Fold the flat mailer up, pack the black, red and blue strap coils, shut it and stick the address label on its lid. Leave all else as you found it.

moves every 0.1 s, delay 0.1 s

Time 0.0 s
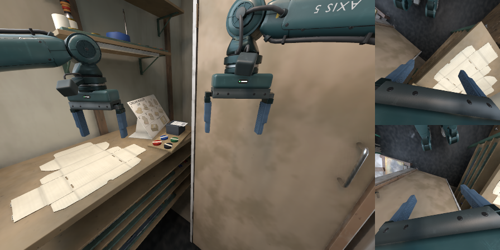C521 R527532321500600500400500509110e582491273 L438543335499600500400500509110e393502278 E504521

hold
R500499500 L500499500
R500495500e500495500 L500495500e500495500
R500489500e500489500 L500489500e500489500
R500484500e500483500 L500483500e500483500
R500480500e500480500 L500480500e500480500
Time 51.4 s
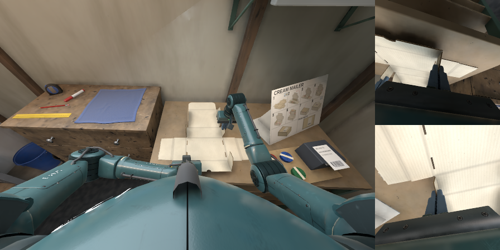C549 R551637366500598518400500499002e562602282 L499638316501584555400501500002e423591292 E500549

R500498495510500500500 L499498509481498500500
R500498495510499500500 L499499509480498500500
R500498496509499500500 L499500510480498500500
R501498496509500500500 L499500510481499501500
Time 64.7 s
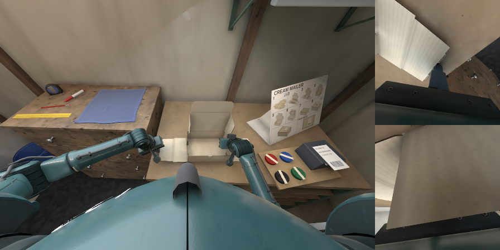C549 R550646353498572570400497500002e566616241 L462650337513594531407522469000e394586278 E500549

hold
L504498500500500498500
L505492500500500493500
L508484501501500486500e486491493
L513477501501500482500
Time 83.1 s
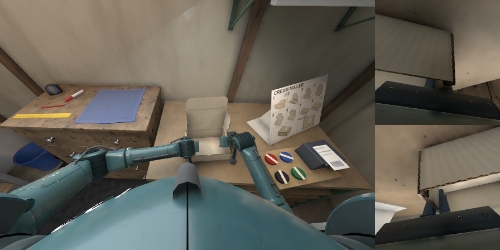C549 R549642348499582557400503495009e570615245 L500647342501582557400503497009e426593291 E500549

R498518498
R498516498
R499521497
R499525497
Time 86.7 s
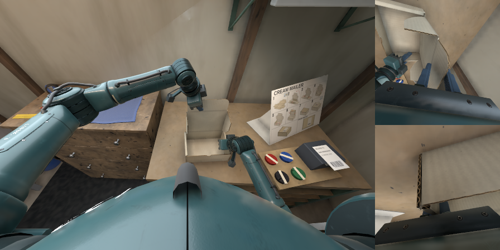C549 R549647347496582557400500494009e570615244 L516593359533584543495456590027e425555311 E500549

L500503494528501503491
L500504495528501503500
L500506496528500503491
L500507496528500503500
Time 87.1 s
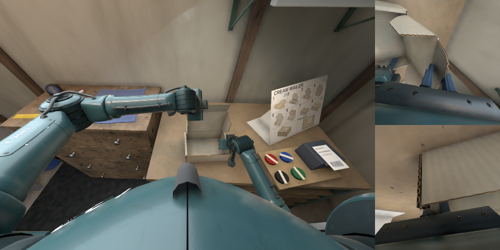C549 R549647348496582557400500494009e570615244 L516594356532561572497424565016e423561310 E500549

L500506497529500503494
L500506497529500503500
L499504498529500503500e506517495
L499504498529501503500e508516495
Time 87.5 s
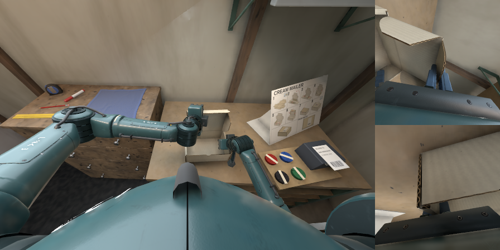C549 R548647348496582557400500494009e570615244 L516596354531528591499405530007e425569307 E500549

L499505498529501503497e510517494
L499505498529500503500e512518494
L499503499527500502540e513515495
L499501500518500502540
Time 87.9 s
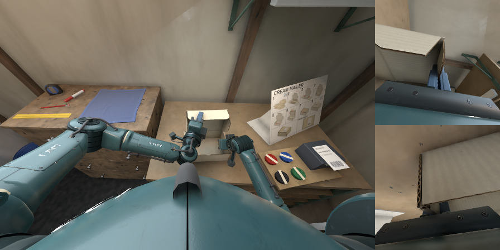C549 R548647348496582557400499494009e570615244 L516599353531492595502400491003e429576305 E500549

L499499501508500501540
L500501500501500501535
hold
hold
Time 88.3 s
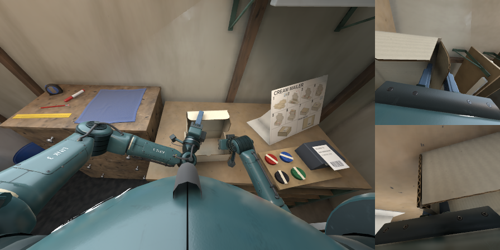C549 R549647348496582557400500494009e570615244 L516599353531481593503402480036e430577304 E500549

hold
L500500501
R500501500499500500540 L500500498
R500501500499500500540 L501500485
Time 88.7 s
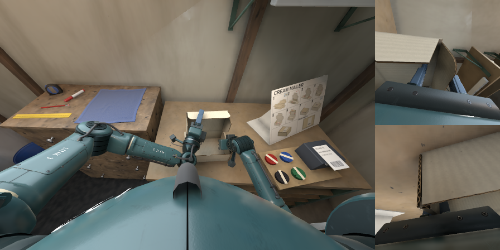C549 R549647348496582557400500494009e570615244 L516599353531482593503402480049e430577304 E500549

R500498499500500501540 L503499471497500500500
R501486491500500501539 L504491466487500499500e496500499
R503473482 L503483470477499497500e494494502
R505460472500502500500 L503478479471499497500e493489504
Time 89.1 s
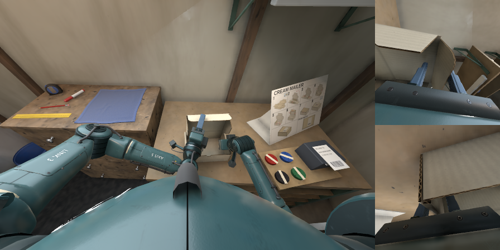C549 R549644345496582557400500494044e572615241 L517596341531493595502400492048e428577304 E500549

R511456464499506500528 L502478488469499497500e495488505
R526465459497516501500 L501478495469498498500e500486507
R541479457496527502500 L502479498468497499500e505486508
R550493458495534502500 L503481501468496500500e511485509
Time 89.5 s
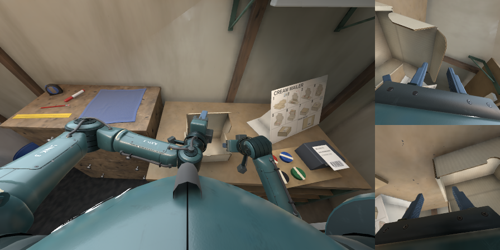C549 R557628329504583555400498509076e572615231 L517587337530534589500407536048e428571307 E500549

R554501460494536502500 L501484505469494501500e516484509
R556504461494537502500 L501487509469492504500
R555504461494538502500 L501488513469492505500
R552505464494535501500 L502491516470492506500
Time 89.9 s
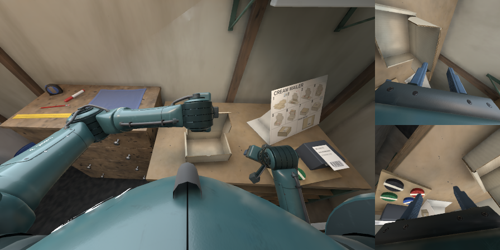C549 R579628313525588541418497557076e567615222 L518580340520571567498432573048e437565310 E500549

R546504468495531501500 L501494518470492507500e526468510
R536503475496525501500 L501498521472493508500e525458510
R524502482497518501500 L501500524476494507500e526463506
R513501491498509500500 L501504522481496506500
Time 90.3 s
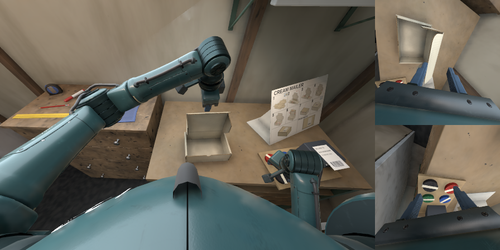C549 R596629300536591523448499585076e565615222 L518578348504594533495467594048e448550314 E500549

L500506518486497505500
L499505511493498503500
R500500500500500500500
hold
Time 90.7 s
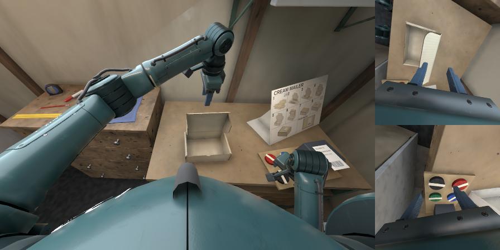C549 R598629299537591520452500588076e565615222 L519580354497599517493483598048e455547313 E500549

hold
hold
hold
R499500500
hold
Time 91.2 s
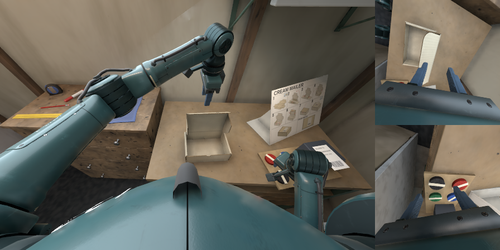C549 R598629299537591520452500588076e565615222 L519580354497598517493483598048e454547313 E500549

hold
hold
R506511502
R512522505
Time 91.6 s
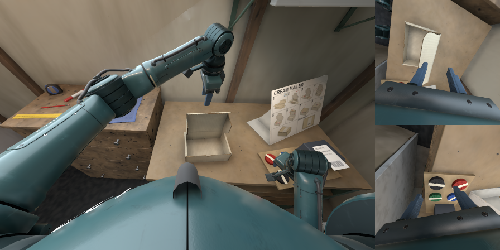C549 R599631299537591520452500588076e565615222 L519580354497598517493483598048e454547313 E500549

R515530507
R514531507500500500495
R511528505
R507522502
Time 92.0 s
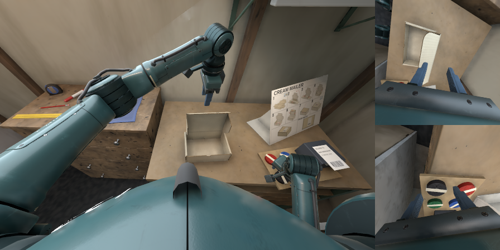C549 R605643302537591520452500588071e565615221 L519580354497598517493483598048e454547313 E500549

R503513501500500500495
hold
R500501500500500500495
hold
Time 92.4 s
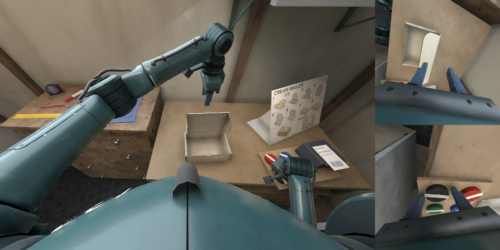C549 R605647303537591520452500588061e565615221 L519580354497598517493483598048e454547313 E500549

R500500500500500500495
hold
R500500500500500500495
R500500500
R499497500500500500495
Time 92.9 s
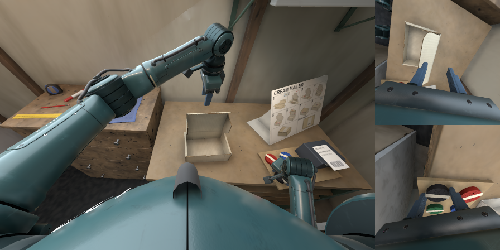C549 R605647303537591520452500588057e565615221 L519580354497598517493483598048e454547313 E500549

R495484499500499500500
R489471500500497500500
R477464509501487500500
R465465519501477500500e514500510
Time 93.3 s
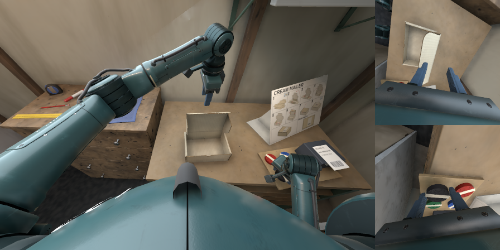C549 R600637303535591523445500584056e566615222 L519580354497598517493483598048e454547313 E500549

R458473528500468501500e518499514
R456484533500464501500e518499519
R455489536500462501500
R454490536500462501500
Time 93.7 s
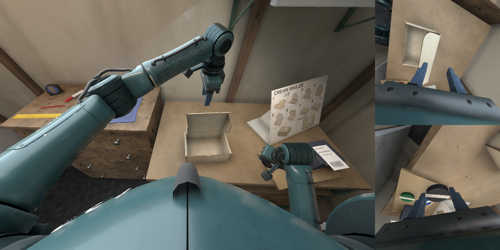C549 R582628316520591537412500548056e573615229 L519580354497598517493483598048e454547313 E500549

R453489536501463502500
R450490535501465502500
R443493530500472501500
R437497523500482500500
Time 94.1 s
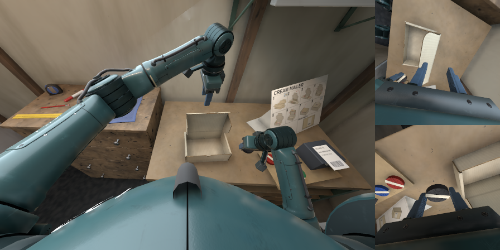C549 R561624330500591542400500501056e576614244 L519580354497598517493483598048e454547313 E500549

R432500516501491501500
R430502512501497501500
R430503510
R433506511
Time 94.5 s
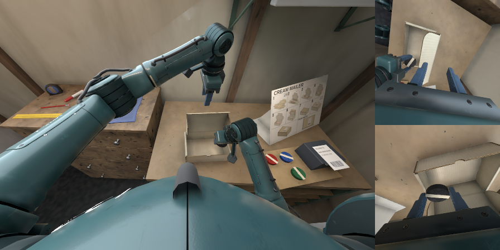C549 R532625336497591542400500493056e562615255 L519580354497598517493483598048e454547313 E500549

R439516516
R451529520
R470542523
R489548522
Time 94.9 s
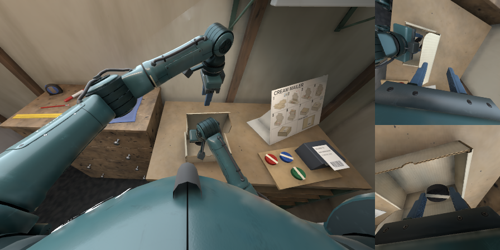C549 R511636344497591542400500493056e549613260 L519580354497598517493483598048e455547313 E500549

R499541516
R501530509
R502516504500500500500
hold
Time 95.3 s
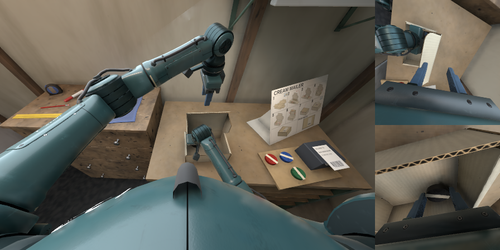C549 R511649349497591542400500493056e549613261 L519580354497598517493483598048e454547313 E500549

hold
hold
R500500499500500500510
hold
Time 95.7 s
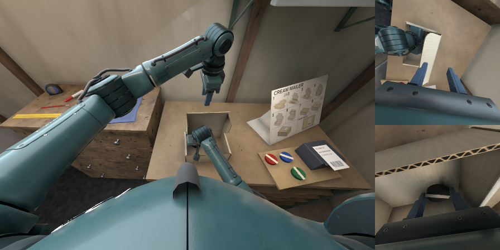C549 R511649349497591542400500493058e549613261 L519580354497598517493483598048e454547313 E500549

hold
hold
R500498499
R501486494
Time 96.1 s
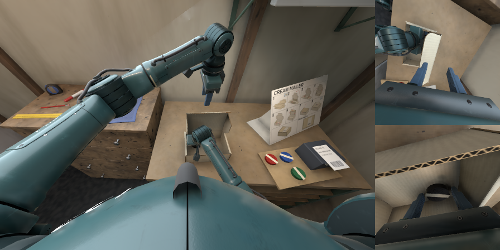C549 R511649348497591542400500493066e549613261 L519580354497598517493483598048e454547313 E500549

R503471488500500500510
R508458481
R516451477
R535461478
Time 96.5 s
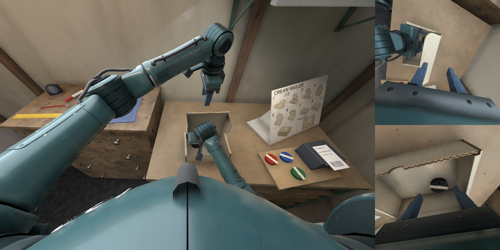C549 R514633341497591542400500493076e551614258 L519580354497598517493483598048e454547313 E500549

R553475480
R565488484
R568494486
R568498487499502500500
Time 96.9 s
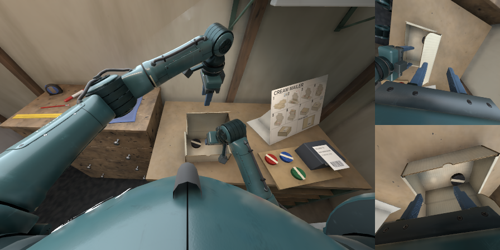C549 R538626334496591542400499493076e565615251 L519580354497598517493483598048e454547313 E500549

R568500486500505500500
R567502484500510500500
R567504482500514499500
R566506481499516499500
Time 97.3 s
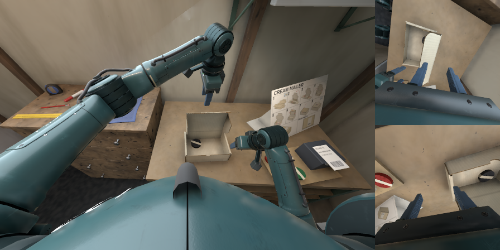C549 R567626327501591542400499505076e578614239 L519580354497598517493483598048e454547313 E500549

R564507480500517499500
R560507481500517499500
R553505483500516499500
R540504487499512500500
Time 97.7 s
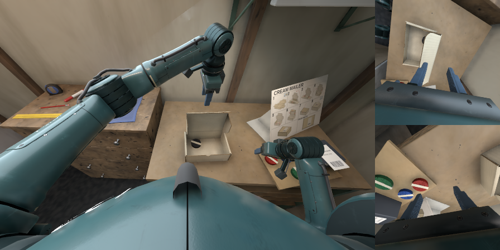C549 R592629319511591541404499529076e583611228 L519580354497598517493483598048e454547313 E500549

R528503492499508500500
R514502496500504499500
hold
R500500500
